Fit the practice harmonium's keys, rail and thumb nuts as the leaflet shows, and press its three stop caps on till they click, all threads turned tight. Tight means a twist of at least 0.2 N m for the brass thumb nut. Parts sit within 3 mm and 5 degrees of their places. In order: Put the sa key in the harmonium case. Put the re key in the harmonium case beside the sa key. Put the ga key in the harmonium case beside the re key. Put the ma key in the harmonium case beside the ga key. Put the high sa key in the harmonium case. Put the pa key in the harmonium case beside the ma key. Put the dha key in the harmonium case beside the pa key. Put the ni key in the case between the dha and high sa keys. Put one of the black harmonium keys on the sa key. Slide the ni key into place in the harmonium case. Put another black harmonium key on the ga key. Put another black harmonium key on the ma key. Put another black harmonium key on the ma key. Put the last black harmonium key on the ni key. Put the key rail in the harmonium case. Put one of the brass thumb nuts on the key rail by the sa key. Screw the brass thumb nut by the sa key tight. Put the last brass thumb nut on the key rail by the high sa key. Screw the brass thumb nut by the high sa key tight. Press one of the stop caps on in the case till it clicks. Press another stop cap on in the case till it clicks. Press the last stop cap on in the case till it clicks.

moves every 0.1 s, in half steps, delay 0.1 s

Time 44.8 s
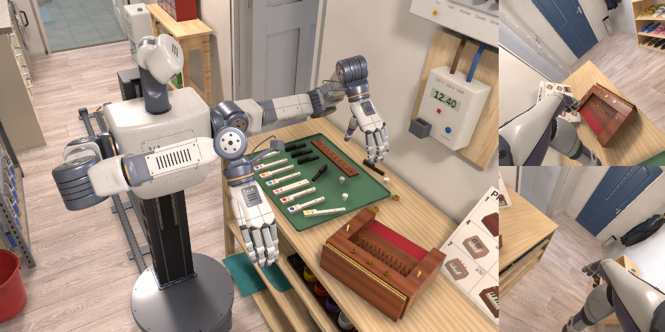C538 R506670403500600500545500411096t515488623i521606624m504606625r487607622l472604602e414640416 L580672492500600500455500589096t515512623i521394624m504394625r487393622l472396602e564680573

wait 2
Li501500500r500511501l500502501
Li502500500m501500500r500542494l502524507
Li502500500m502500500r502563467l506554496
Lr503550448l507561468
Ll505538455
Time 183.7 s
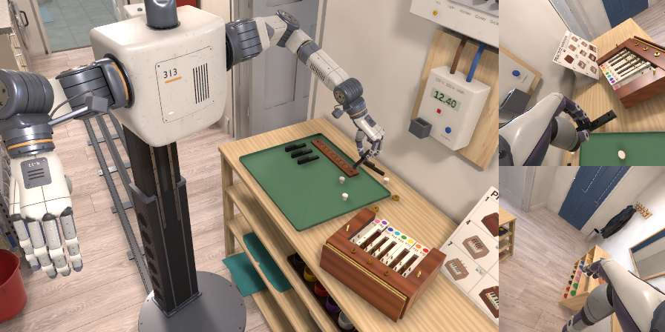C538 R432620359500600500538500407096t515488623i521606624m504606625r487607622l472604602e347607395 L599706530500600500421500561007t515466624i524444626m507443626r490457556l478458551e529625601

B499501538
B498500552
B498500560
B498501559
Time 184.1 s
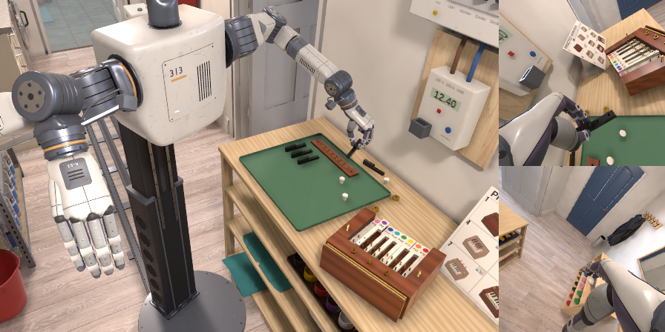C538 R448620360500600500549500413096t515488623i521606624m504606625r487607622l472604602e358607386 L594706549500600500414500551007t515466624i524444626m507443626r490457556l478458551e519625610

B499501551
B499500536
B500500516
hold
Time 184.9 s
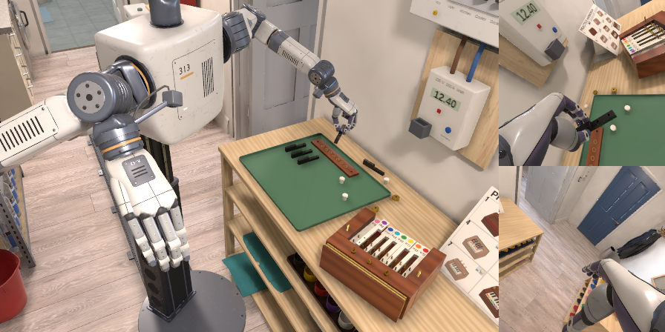C538 R467620362500600500560500420096t515488623i521606624m504606625r487607622l472604602e376607375 L586706568500600500408500540007t515466624i524444626m507443626r490457556l478458551e501625621

hold
hold
L502500499
L501502497
L503504497500498500500e499510498
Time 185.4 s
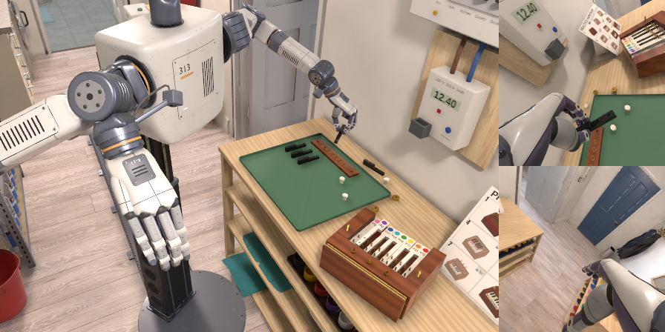C538 R467620362500600500560500420096t515488623i521606624m504606625r487607622l472604602e376607375 L586706569500600500408500540007t515466624i524444626m507443626r490457556l478458551e501625621

L506506498e499518496
L507508497500496500500e500522494
L509508495e502522493
L509508490500496500500e503524492
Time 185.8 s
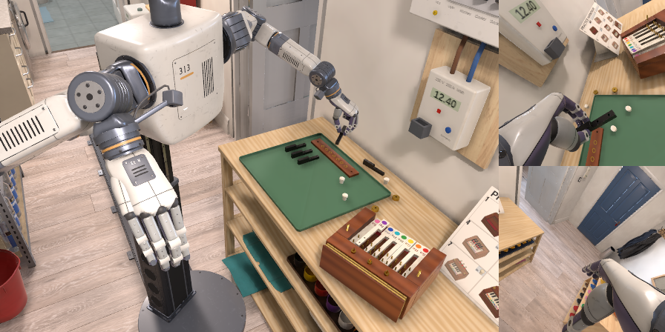C538 R467620362500600500560500420096t515488623i521606624m504606625r487607622l472604602e376607375 L587707568500600500408500538007t515466624i524444626m507443626r490457556l478458551e501628620

L512510487e505528492
L514512486500496500500e506532489
L515514484500496500500e508536486
L517514478500496500500e511538483
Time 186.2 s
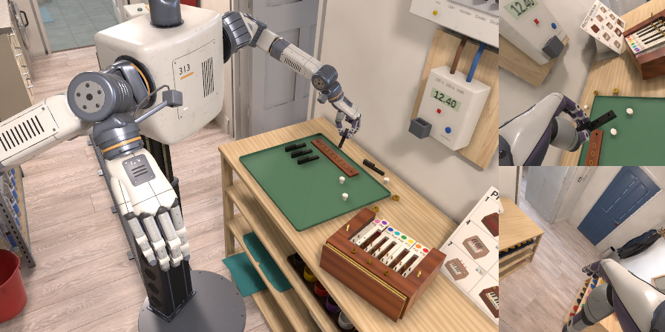C538 R467620362500600500560500420096t515488623i521606624m504606625r487607622l472604602e376607375 L590709566500600500407500536007t515466624i524444626m507443626r490457556l478458551e502634618

L518514474e514540480
L520514469500498500500e517542476
L520516462e519542476
L523516455e523544472
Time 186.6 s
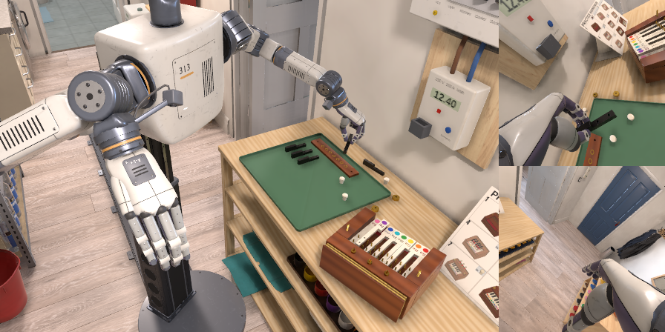C538 R467620362500600500560500420096t515488623i521606624m504606625r487607622l472604602e376607375 L593712561500600500406500534007t515466624i524444626m507443626r490457556l478458551e505642614

L523516448e528544468
L524516439e531544463
L523514431500504500500e534542459
L521512421499508498500e539540455
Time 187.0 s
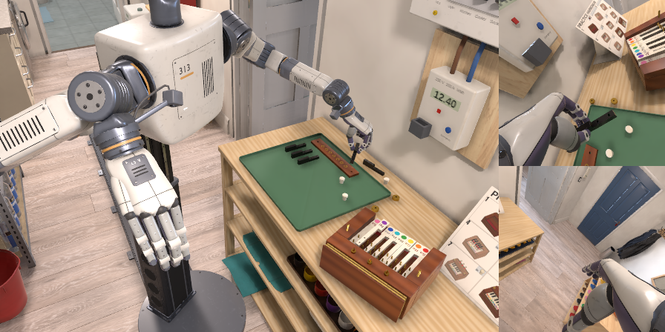C538 R467620362500600500560500420096t515488623i521606624m504606625r487607622l472604602e377607375 L598715550500600500406500534007t515466624i524444626m507443626r490457556l478458551e511651608

L520510413499510498500i499509496m499510495e542538454
L519506405500510500500e547534450
L517502399500512500500e552528446
L517498393500516500500e555522443
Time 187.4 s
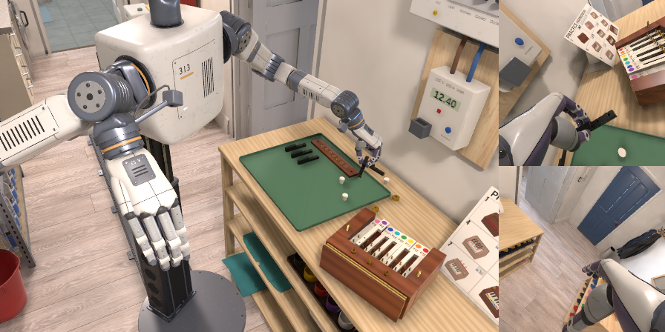C538 R467620362500600500560500420096t515488623i521606624m504606625r487607622l472604602e377607375 L602718533500600500408500539007t515466624i525444626m507443625r490457556l478458551e520659598

L514492390500518500500i497508497e556516440
L513488388499518498500e558510439
L510486385499518498500e559504437
L506488382498518501500e560498434
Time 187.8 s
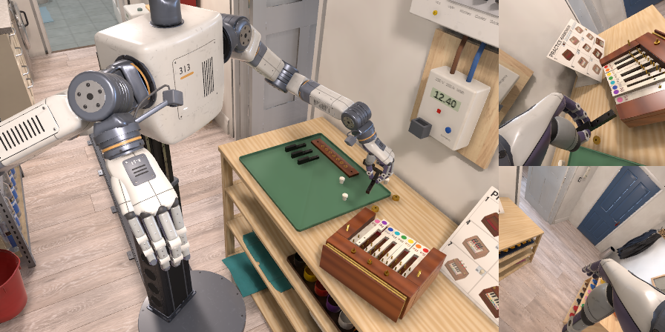C538 R467620362500600500560500420096t515488623i521606624m504606625r487607622l472604602e377607375 L606716510500600500413500550007t515466624i524444626m507443625r490457556l478458551e531662586

L499490379498518501500e561492430
L490494378500518500500e556488429
L482500380500516500500e555484430
L479504390500514500500e551480431
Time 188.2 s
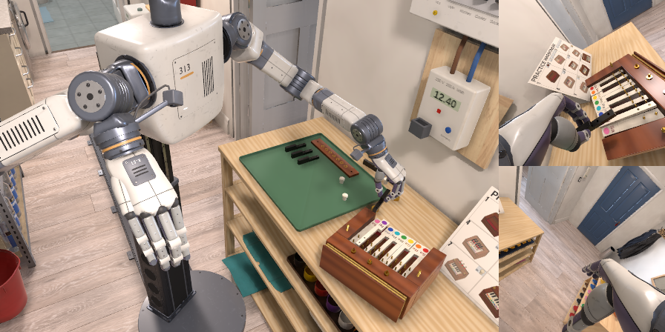C538 R467620362500600500560500420096t515488623i521606624m504606625r487607622l472604602e376607375 L606715485500600500421500561007t515466624i524444626m507443625r490457556l478458551e544661571

L477506402500512500500e547476437
L478506410498510501500e543470439
L483504421498508501500e539466445
L489502431497508499500e538462447
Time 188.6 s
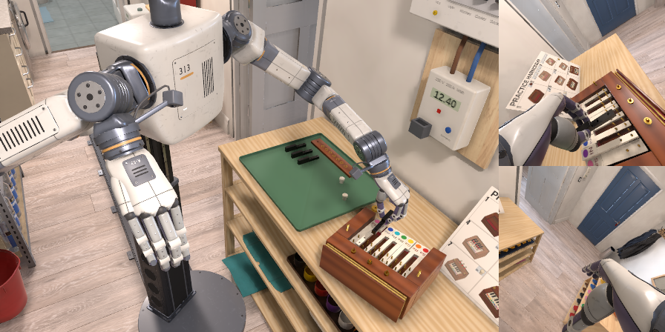C538 R467620362500600500560500420096t515488623i521606624m504606625r487607622l472604602e377607375 L601716464500600501426499568007t515466624i524444626m507443625r490457556l478458551e554656558

L494500440500508500500e536458450
L502498450500506500500e533456453
L510494458e529454457
L516492468500502500500e526452460
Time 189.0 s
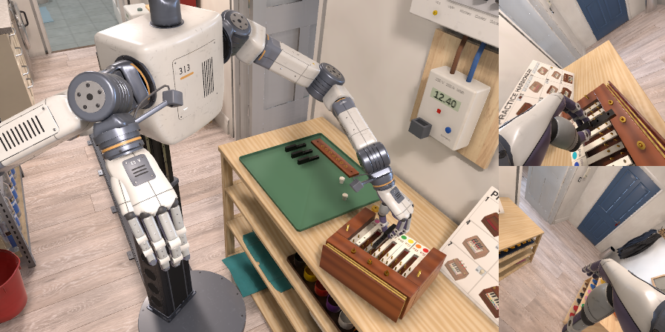C538 R467620362500600500560500420096t515488623i521606624m504606625r487607622l472604602e377607375 L600716451500600500430500571007t515466624i524444626m507443625r490457556l478458551e561648547

L523488476500502500500e524450463
L530486482e522450468
L534482487e519452471
L537480490e514458475
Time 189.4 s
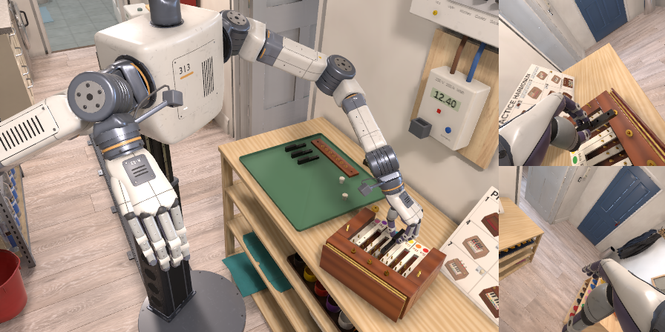C538 R467620362500600500560500420096t515488623i521606624m504606625r487607622l472604602e376607375 L605714446500600500431500572007t515466624i524444626m507443625r490457556l478458551e566638539

L539478496e513458478
L539478500500498500500e511460483
L535478502e509466484
L529480502500498500500e506474487
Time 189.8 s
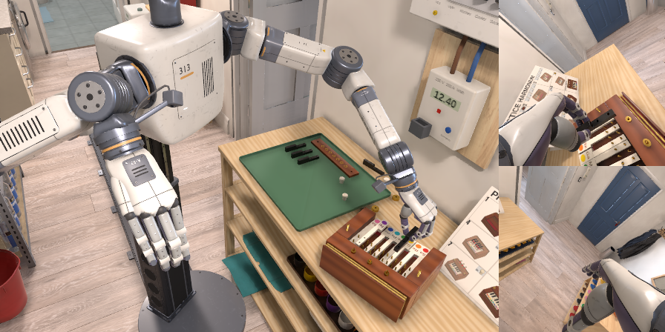C538 R467620362500600500560500420096t515488623i521606624m504606625r487607622l472604602e376607375 L613710445500600500431500572007t515466624i524444626m507443625r490457556l478458551e569629534

L524482501500498500500e503478492
L518488502e502484495
L511492502e502490495
L507496502
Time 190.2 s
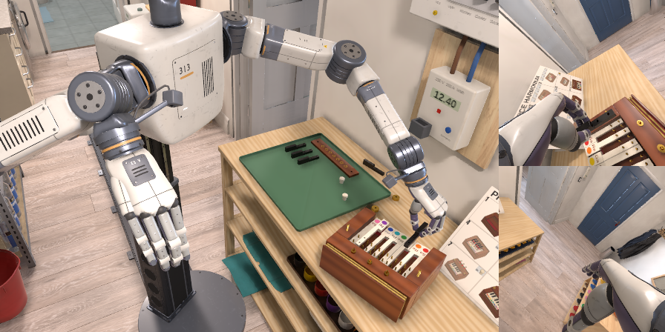C538 R467620362500600500560500420096t515488623i521606624m504606625r487607622l472604602e376607375 L618706445500600500430500571007t515466624i524444626m507443625r490457556l478458551e570625532

hold
L500500500
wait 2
L500510500
L500526500498500501500
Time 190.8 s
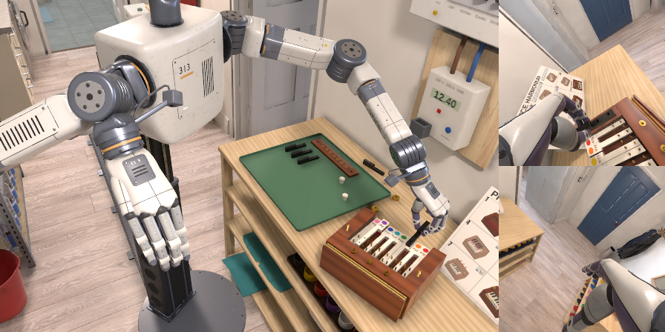C538 R467620362500600500560500420096t515488623i521606624m504606625r487607622l472604602e376607375 L619706445500600500430500571007t515466624i524444626m507443625r490457556l478458551e570624532

L498554501
L500574500496498500500
L500586500496498500500
L500584500496500500500
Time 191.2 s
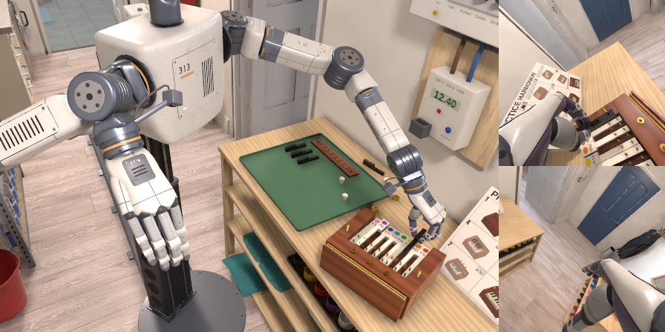C538 R467620362500600500560500420096t515488623i521606624m504606625r487607622l472604602e376607375 L618715445500600499429501571007t515466624i524444626m507443625r490457556l478458551e568630529

L500564500496500500500e484536474
L500540500
L502516499
hold
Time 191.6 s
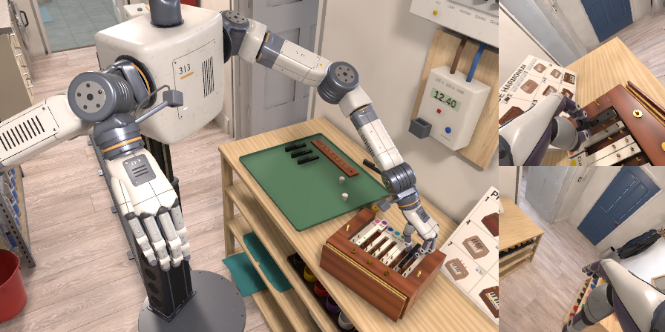C538 R467620362500600500560500420096t515488623i521606624m504606625r487607622l472604602e376607375 L618729445499600496429503570007t515466624i524444626m507443625r490457556l478458551e565638524

hold
hold
L500504500
L502508499500502500500
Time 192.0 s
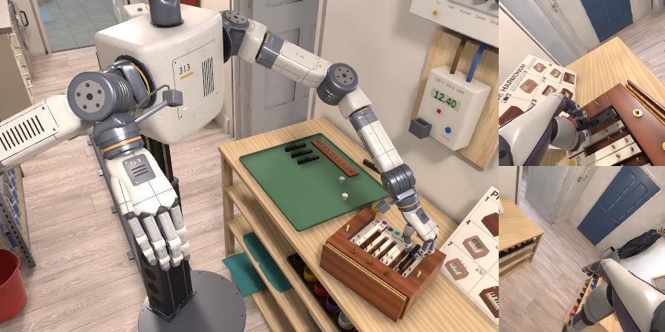C538 R467620362500600500560500420096t515488623i521606624m504606625r487607622l472604602e376607375 L619729445500600496429503570007t515466624i524444626m507443625r490457556l478458551e565639524

L504510499500504500500
L502510499
L500510500
L499510498
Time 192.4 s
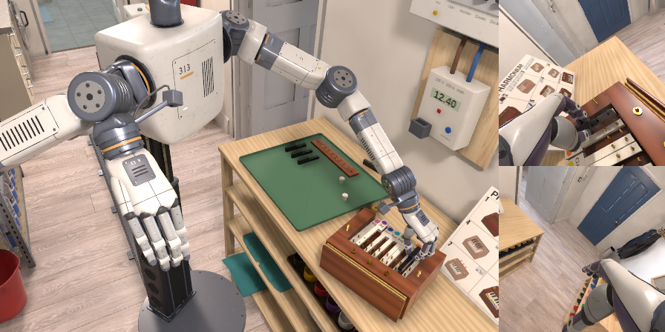C538 R467620362500600500560500420096t515488623i521606624m504606625r487607622l472604602e376607375 L619732445500600496430503572007t515466624i524444626m507443625r490457556l478458551e564640523

L499508498504500499500
L497508497507500495500t501483495
L497508497509500490500
L497506497509500490500
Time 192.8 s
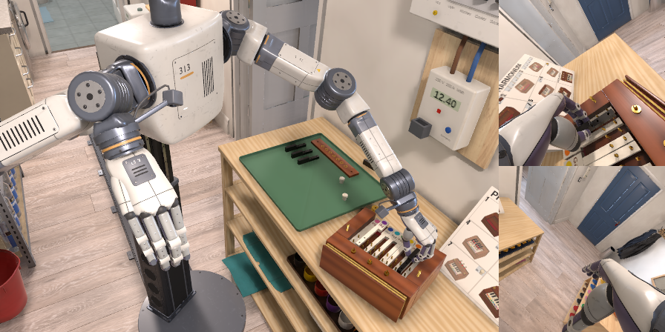C538 R467620362500600500560500420096t515488623i521606624m504606625r487607622l472604602e376607375 L619733445502600499430502572007t515466624i524444626m507443625r490457556l478458551e563641521

L497506497507500491500
L499506498
L500510500
L501510502
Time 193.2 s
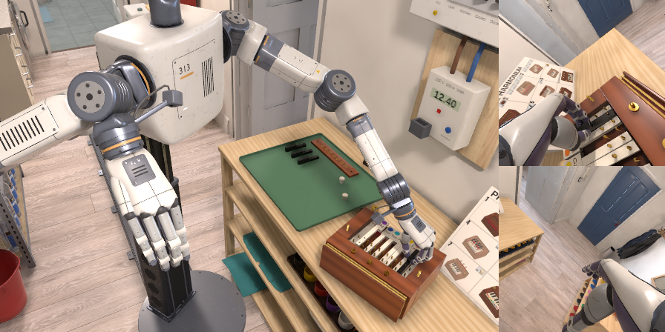C538 R467620362500600500560500420096t515488623i521606624m504606625r487607622l472604602e376607375 L618735445507600503430503572007t515466625i524444626m507443625r490457556l478458551e562641519

L500508500
L500506500
L500500500t501483494i499508498m499508497
hold
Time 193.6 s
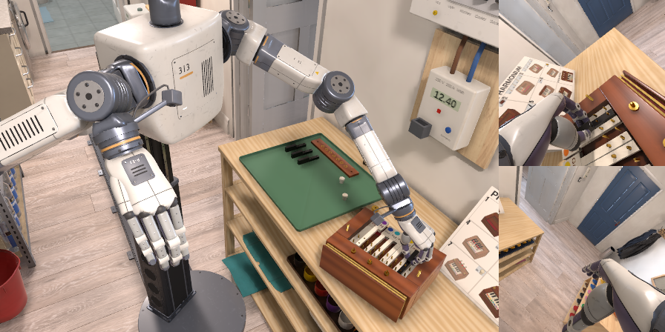C538 R466620362500600500560500420096t515488623i521606624m504606625r487607622l472604602e376607375 L618735445507600503430503572007t515466625i524444626m507444625r490457556l478458551e562642519

hold
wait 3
L500502500
L500504500
L500506500
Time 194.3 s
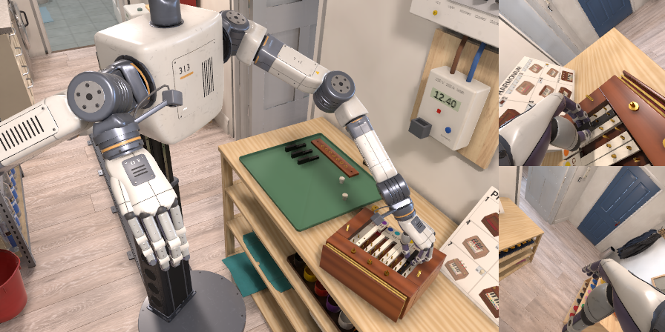C538 R467620362500600500560500420096t515488623i521606624m504606625r487607622l472604602e376607375 L618735445507600503430503572007t515466625i525444626m507444626r490457556l478458551e562642519

L500500500
hold
Lt502482494i498507497m499508496
hold
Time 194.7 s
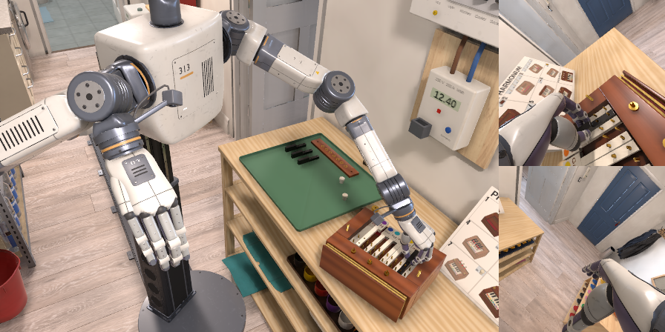C538 R467620362500600500560500420096t515488623i521606624m504606625r487607622l472604602e376607375 L618735445507600503430503572007t515466625i525444626m507444626r490457556l478458551e562642519

hold
hold
hold
L500500500500498500500
L500498500501496502500
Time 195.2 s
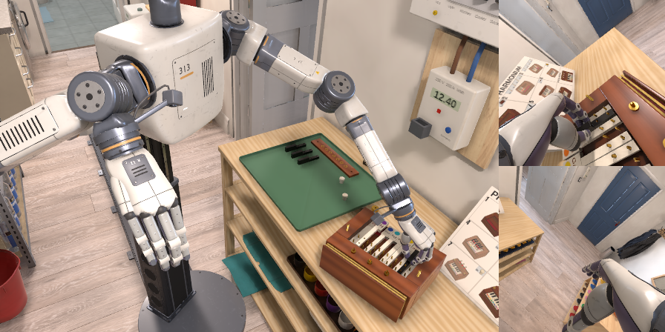C538 R467620362500600500560500420096t515488623i521606624m504606625r487607622l472604602e376607375 L618735445507600503430503572007t515466625i525444626m506444626r490457556l478458551e562642519

L498498501501494502500
L498498501
L499500503500496500500
L500502500
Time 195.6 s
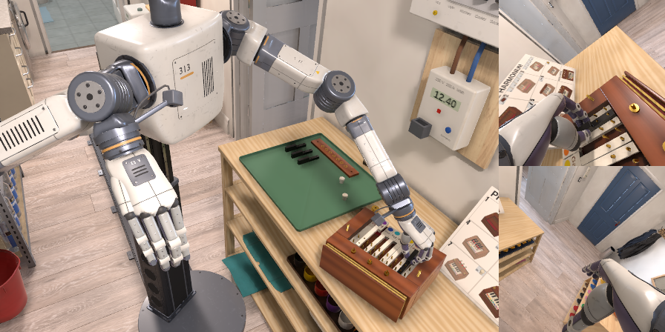C538 R467620362500600500560500420096t515488623i521606624m504606625r487607622l472604602e376607375 L618735445506600503428502570007t515466625i525444626m506444626r490457556l478458551e562642519

L500504500500500500500
L500504500500502500500
L500504500500504500500
L499504498
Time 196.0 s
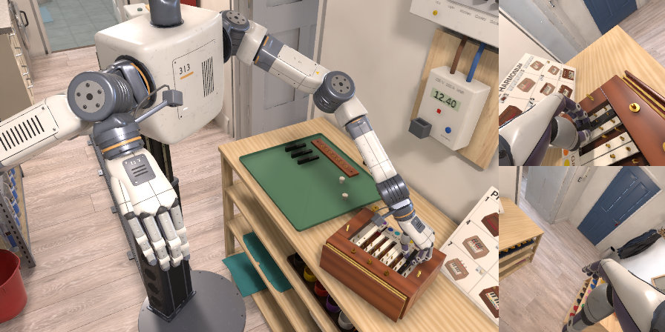C538 R467620362500600500560500420096t515488623i521606624m504606625r487607622l472604602e376607375 L618735445506600503428502569007t515466625i525444626m506444626r490457556l478458551e562642519

L499504498500502500500
hold
L500500500500500500500
hold
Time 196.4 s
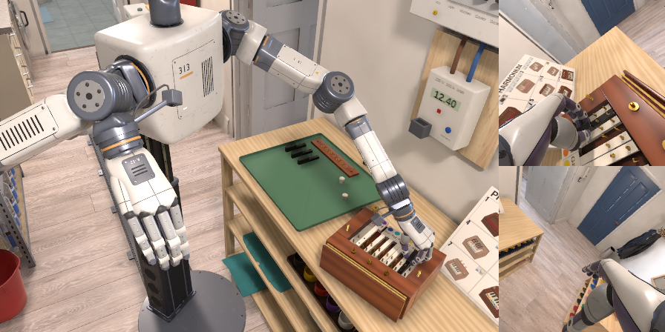C538 R467620362500600500560500420096t515488623i521606624m504606625r487607622l472604602e376607375 L618736445507600503429502570007t515466625i525444626m506444625r490457556l478458551e562642519

hold
hold
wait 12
Lt501482493m499507496
hold
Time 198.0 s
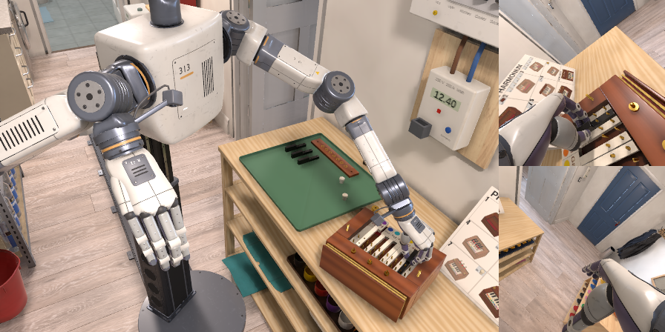C538 R467620362500600500560500420096t515488623i521606624m504606625r487607622l472604602e376607375 L618736445506600503429502570007t515466625i525444626m506444625r490457556l478458551e562642519

hold
hold
hold
hold
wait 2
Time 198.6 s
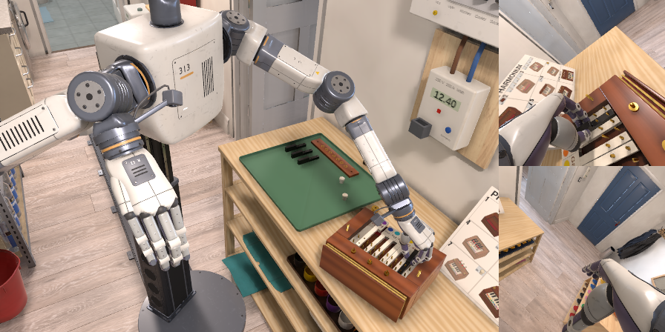C538 R467620362500600500560500420096t515488623i521606624m504606625r487607622l472604602e376607375 L618736445507600503429502570007t515466624i525444626m506444625r490457556l478458551e562642519

Li498508497m500507497
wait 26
Lt500483494i498509497m500506497
L500502500t500487496i498507498m500505498
L500502500500498500500t500495499i499502499m500502499
Lt500501500i500499500m500499500
Lt500503500i500496500m500497500
Lm500496500
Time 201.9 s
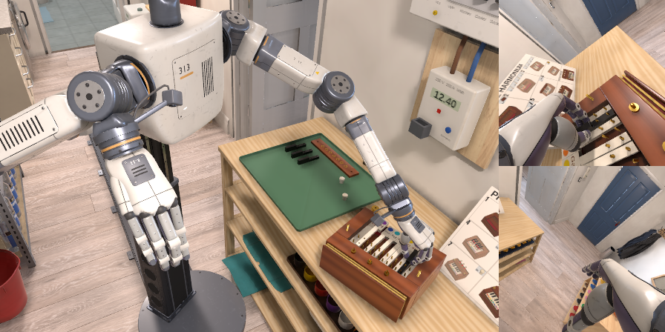C538 R467620362500600500560500420096t515488623i521606624m504606625r487607622l472604602e376607375 L618736445507600503428503570009t515467625i524443626m506443625r490457556l478458551e562642519

hold
hold
Lt500498500
L502498499m500496502
L500484500
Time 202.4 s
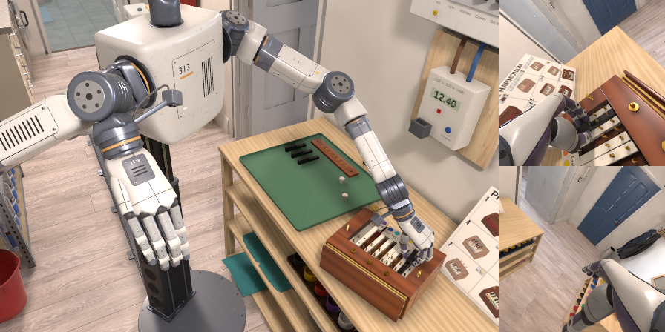C538 R467620362500600500560500420096t515488623i521606624m504606625r487607622l472604602e376607375 L618736445507600503428503570013t515469624i524440626m506442624r490457556l478458551e562642519

L497466503m499495502
L488448513498502501500i500498500m500498500r500501502l500501501
L475440529m500500499r500502506l501502505
L456454547497502503500r500501504l500501503
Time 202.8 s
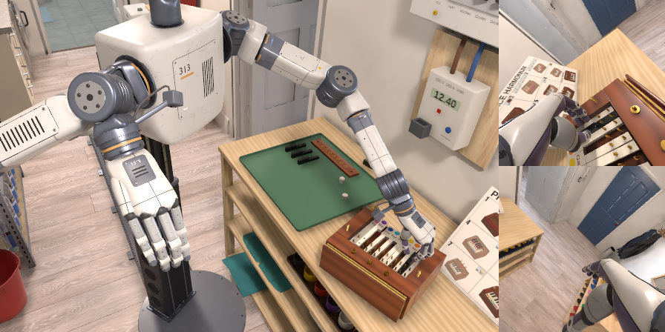C538 R467620362500600500560500420096t515488623i521606624m504606625r487607622l472604602e376607375 L617730446507600503429503570014t515468624i524439626m506438626r490458556l478458551e565639524

L440478561495502504500i499500500r500501503l501502505
L432498573495502504500i499501499r500501505l500501504e502492600
L430506574495502504500
L435520565496502506500r500500504
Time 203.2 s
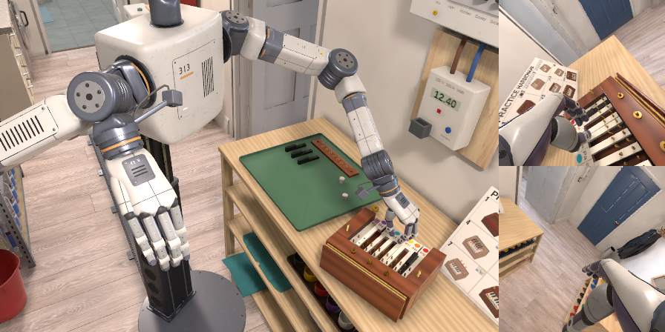C538 R467620362500600500560500420096t515488623i521606624m504606625r487607622l472604602e376607375 L606723457506600500429504571014t515468624i524438626m506438625r490460562l479461557e567635544

L446532555497502503500l501500501
L463536538499502503500
L478530521499502503500
L492516507
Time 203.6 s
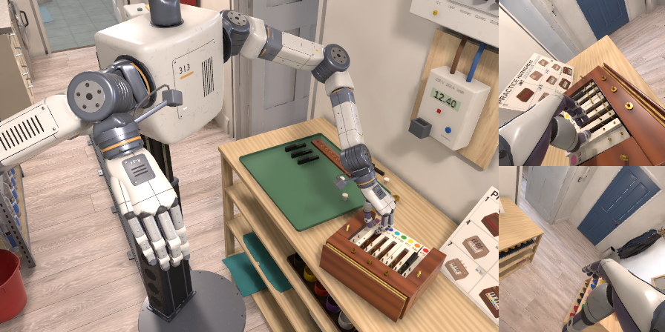C538 R467620362500600500560500420096t515488623i521606624m504606625r487607622l472604602e376607375 L595729469503600497430504572014t515468624i523439625m506438625r490460566l479461559e564638557

hold
hold
hold
L500506500t500505500i500495500m500496500
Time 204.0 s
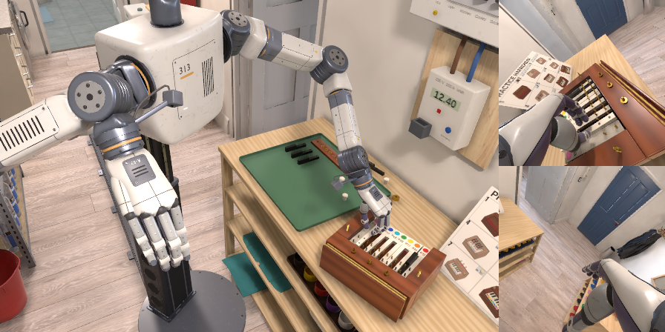C538 R467620362500600500560500420096t515488623i521606624m504606625r487607622l472604602e376607375 L594731470503600497431504572014t515468624i523439625m506438625r490460566l479461559e564639558

L500514500
L501516502
L501514502
L500512500
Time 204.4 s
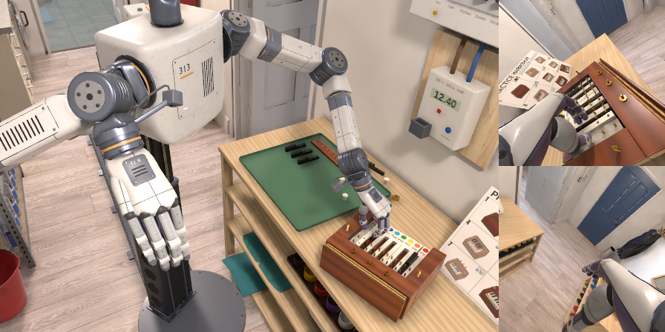C538 R467620362500600500560500420096t515488623i521606624m504606625r487607622l472604602e376607375 L594733470503600497431504572023t515472624i523434625m506435625r490460566l479461559e563640557

L498510501
L500506500
hold
L500500500
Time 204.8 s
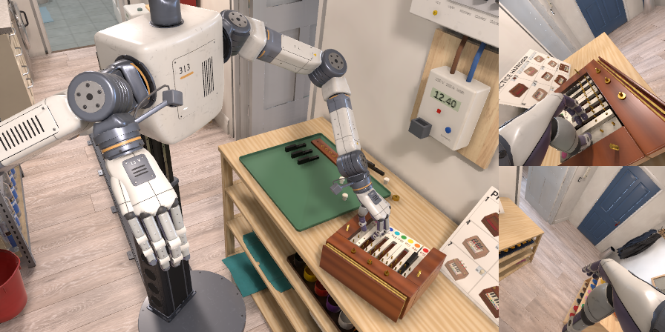C538 R467620362500600500560500420096t515488623i521606624m504606625r487607622l472604602e376607375 L594735470503600497431504572023t515472624i523434625m506434625r490460566l479461559e563641557

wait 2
L500502500
L500504500
L500506500
L500508500
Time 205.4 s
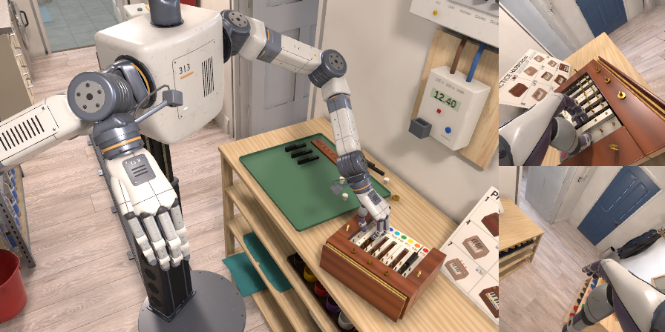C538 R467620362500600500560500420096t515488623i521606624m504606625r487607622l472604602e376607375 L594735470503600497431504572023t515472624i523434625m506434625r490460566l479461559e563642557

hold
L500504500
hold
hold
L500500500
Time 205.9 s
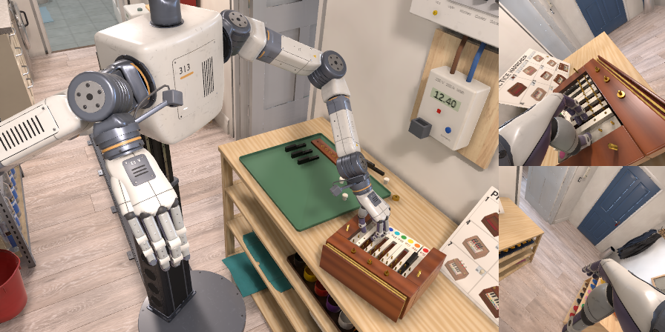C538 R467620362500600500560500420096t515488623i521606624m504606625r487607622l472604602e376607375 L594736470503600497431504572023t515472624i523434625m506434625r490460566l479461559e562642557

Lt500495500i500504500m500505500
hold
Lt500495500i500504500m500505500
Lt500495500i500504500m500505500
Lt500496500i500504500m500505500
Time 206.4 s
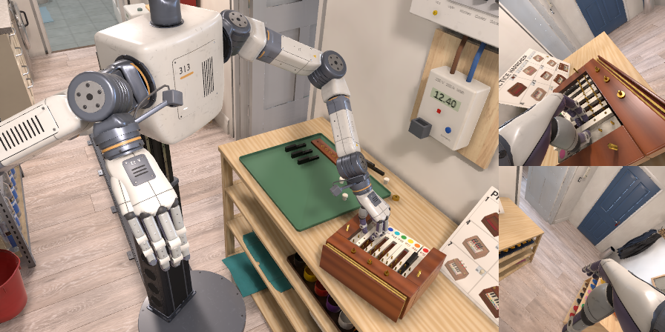C538 R467620362500600500560500420096t515488623i521606624m504606625r487607622l472604602e376607375 L594736470503600497431504572013t515467624i523438625m506440625r490460566l479461559e562642557

Lt500495500i500504500m501500500
Lt500500499i500504500m500499499
Lt500496499i500501500m500503499
Lt501491497i499503498m499507498r500500498l500500499
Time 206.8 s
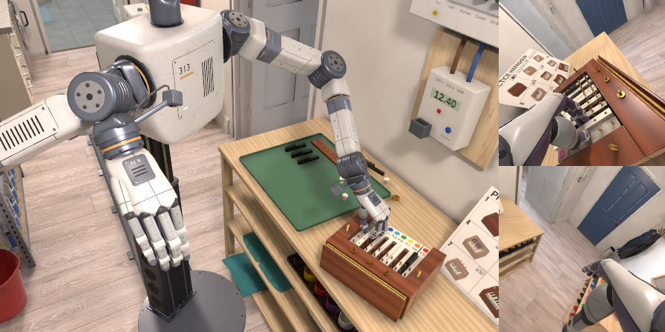C538 R467620362500600500560500420096t515488623i521606624m504606625r487607622l472604602e376607375 L594736470503600497431504572011t515466625i524441626m506440625r490460566l479461559e562642557

Lt501486496i499505498m500508498r500500497l500500497
Lt501486495i499506498
Lr500500497l501500498
Lt501487496m499507497r500500497l501499498
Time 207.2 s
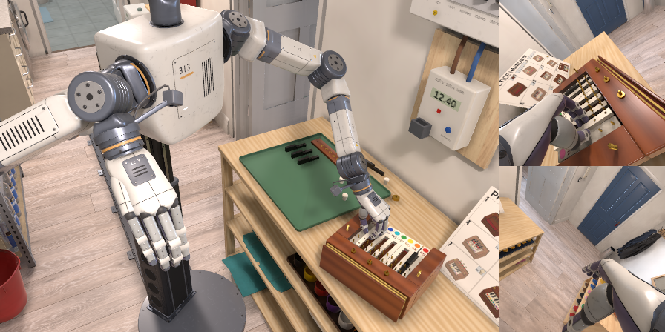C538 R467620362500600500560500420096t515488623i521606624m504606625r487607622l472604602e376607375 L594736470503600497431504572008t515465624i524442625m507442626r490460563l479460556e562642557

Ll500499498
Lr500500497l500500498
Ll500500498
L500500500499502496500r500499497l500500498
L500500500493502494500
